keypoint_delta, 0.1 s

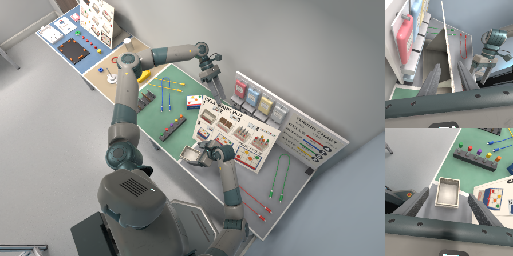R -82 1205 455, -56 77 31, 48 0 88, 106. L 64 1019 669, 37 64 -67, -46 -50 -73, 45. Camera 2148, -7 89 45, 100 8 0

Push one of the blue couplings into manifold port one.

R487529508500501499498501500 L512522478500500500499500500
